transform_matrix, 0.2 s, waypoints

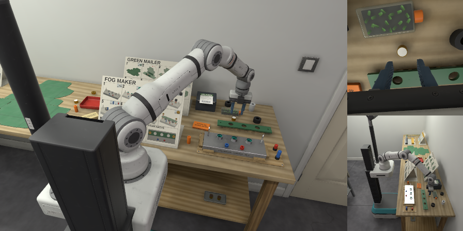R 631 -408 67, -1 0 -100, 0 -100 0, 43. Base. Camera -433 -248 734, 81 15 -57, 20 -98 3
matrix: 1.000 -0.002 -0.005 0.631 -0.002 -1.000 0.000 -0.408 -0.005 0.000 -1.000 0.067; gripper: 0.043
base: 0.000 0.000 0.000

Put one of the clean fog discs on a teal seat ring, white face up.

matrix: 1.000 -0.002 0.000 0.642 -0.002 -1.000 0.000 -0.406 0.000 0.000 -1.000 0.062
